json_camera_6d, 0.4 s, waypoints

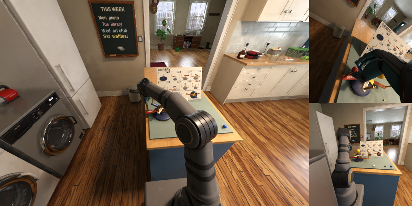R -54 -13 710, -13 74 66, 29 -61 74, 22, tips 13 23 105, 20 57 105, 5 57 105. Base. Head -5 39. Camera 1478, 0 -77 -63
{"arm": {"position": [-0.054, -0.013, 0.710], "rotation": [-0.948, -0.289, 0.132, 0.288, -0.607, 0.740], "gripper": 0.022, "thumb": [0.013, 0.023, 0.105], "index": [0.020, 0.057, 0.105], "middle": [0.005, 0.057, 0.105]}, "base": [0.000, 0.000, 0.000], "head": [-0.086, 0.687]}

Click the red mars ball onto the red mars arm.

{"arm": {"position": [-0.055, -0.008, 0.715], "rotation": [-0.948, -0.289, 0.132, 0.288, -0.607, 0.740], "gripper": 0.025, "thumb": [0.013, 0.021, 0.105], "index": [0.020, 0.058, 0.105], "middle": [0.005, 0.058, 0.105]}, "base": [0.000, 0.000, 0.000], "head": [-0.084, 0.687]}
